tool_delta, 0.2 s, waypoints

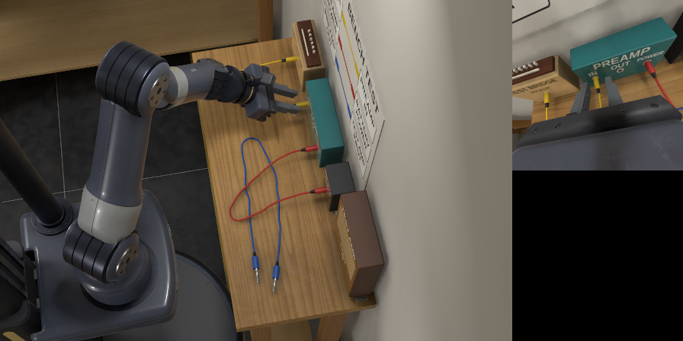R 48 1464 820, 77 63 11, 15 0 -99, 30. Camera 1538, -2 91 41, 100 2 0

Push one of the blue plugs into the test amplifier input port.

R505515472491500507500
